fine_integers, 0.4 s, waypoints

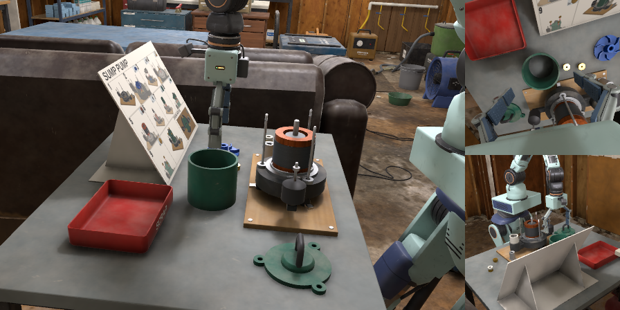R 504 -158 146, 1 -1 -100, -18 -98 1, 136. Base. Camera 572 711 481, -10 -91 -40, -99 9 5
50428,-15782,14582,31190,-2857,211,13637,0,0,0

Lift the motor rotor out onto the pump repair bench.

43286,-16541,21786,31247,-2876,32,9718,19,-31,-8
